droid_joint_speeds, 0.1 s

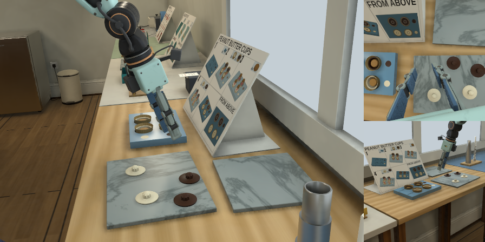R joints -13 18 -28 120 25 27 -29, 513 -86 106, 32 -2 -95, -7 -100 0, 45. Torso joints 320. Camera 149 -833 436, 44 82 -36, 87 -49 -5

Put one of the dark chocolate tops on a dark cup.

[0.64, 0.16, 0.11, -0.14, 0.32, 0.08, -0.43, 0.67, 0.000]
